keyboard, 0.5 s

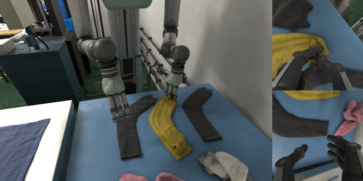R -74 396 366, 14 93 -35, 33 -37 -87, 50, tips 0 -35 145, 23 32 146, 0 33 147, -23 33 146. L 185 494 578, -3 100 -3, 64 5 77, 0, tips 0 -2 141, 23 6 141, 0 -16 150, -23 9 141. Base. Camera 1378, -1 62 78, 100 2 0

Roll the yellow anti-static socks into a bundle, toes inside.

L> a13 r15 s21 i7 q3 l5
